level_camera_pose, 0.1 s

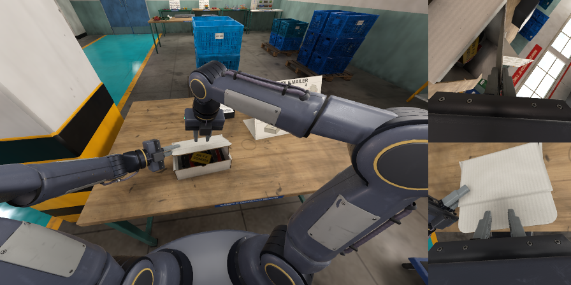R -43 353 353, -15 97 20, 98 12 14, 29. L -154 448 387, 73 30 62, -11 -83 54, 6. Base. Camera 592, 0 73 68, 100 0 0
R489588338485597520598512514029 L462612347573530562489417554006 B500500500

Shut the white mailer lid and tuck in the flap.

R482592334494597525598500522029 L461612347573530562488417555000
